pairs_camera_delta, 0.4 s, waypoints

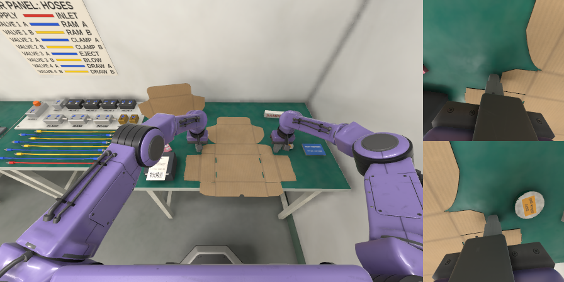R 332 42 843, 0 61 79, 100 1 -1, 0. L -66 39 845, -1 61 79, 100 1 0, 0. Base. Head 0 52. Camera 700, 0 -62 -79

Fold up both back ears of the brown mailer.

R: position x=-14 y=-7 z=-8 rotation rx=-0.4 ry=-0.5 rz=-0.3 | L: position x=+14 y=-6 z=-9 rotation rx=-0.5 ry=+0.1 rz=-0.7 grip=+1 | base forward=+0 left=+0 turn_left=+0.0 | head pan=-0.1 tilt=-0.1
